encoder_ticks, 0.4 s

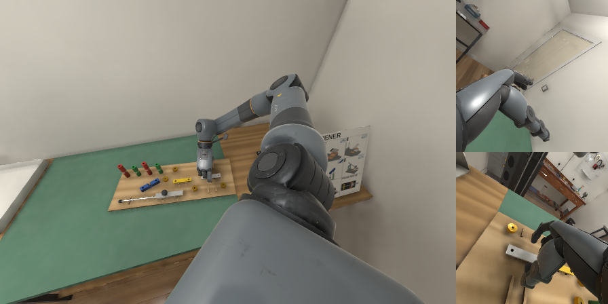R joints 46 87 -86 87 -46 69 49, 390 -356 877, -1 0 -100, -47 88 1, 30, tips 18 15 108, 27 78 109, 6 44 75, -13 40 67. L joints -47 81 69 136 -122 33 -39, 486 277 1347, 75 -67 -2, -66 -74 11, 96, tips 17 13 122, 29 -106 123, 6 -107 125, -18 -107 121. Torso joints 723. Base. Head -57 48. Camera 94 -66 1477, 37 -56 -74, -83 -55 0
2574,3038,1072,3034,1527,2830,2603,30,18,15,108,27,78,109,6,44,75,-13,40,67,1511,2964,2837,3600,660,2425,1602,96,17,13,122,29,-106,123,6,-107,125,-18,-107,121,723,0,0,2048,1404,2590

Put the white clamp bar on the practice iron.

2560,3012,1067,3013,1525,2812,2592,22,18,20,107,27,74,108,6,44,74,-13,40,67,1510,2964,2837,3600,660,2425,1602,96,17,13,122,29,-106,123,6,-107,125,-18,-107,121,723,0,0,2048,1405,2590
